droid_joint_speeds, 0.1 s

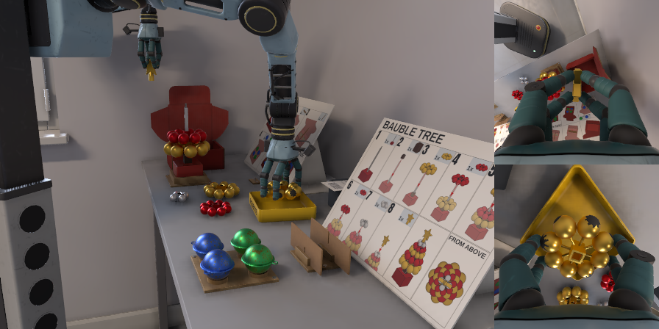R joints 70 71 -115 89 -98 46 27, 383 -431 825, 0 0 -100, -100 9 0, 97, tips 19 -56 131, 19 57 132, -19 57 131, -19 -56 132. L joints 83 31 -72 80 -99 103 70, 545 156 1130, -1 0 -100, 92 39 -1, 5, tips 19 12 130, 19 -9 130, -19 -11 130, -19 10 130. Torso joints 824. Base. Camera -596 -904 1168, 83 49 -25, 51 -86 0

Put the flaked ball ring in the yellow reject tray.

[-0.17, -0.22, -0.03, -0.30, 0.11, -0.19, -0.07, 0.26, 0.000, 0.000, 0.000, 0.010, -0.003, 0.005, 0.010, -0.002, -0.004, 0.010, -0.007, -0.003, 0.00, 0.00, 0.00, 0.01, 0.00, 0.00, 0.00, 1.00, 0.000, 0.000, 0.000, 0.000, 0.000, 0.000, 0.000, 0.000, 0.000, 0.000, 0.000, 0.000, 0.002, 0.000, 0.000, 0.00]
